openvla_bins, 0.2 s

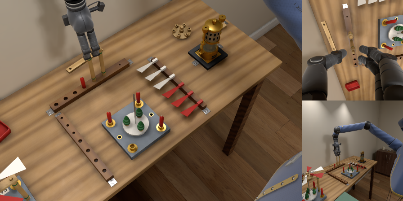R -214 -176 1215, 3 59 81, 45 71 -54, 31, tips 0 -27 177, 15 27 178, -15 26 178. Base. Camera 1972, 0 -55 -84

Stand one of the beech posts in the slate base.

127 135 141 128 128 127 38 128 130 129 128 127 128 128 126 128 128 128 128
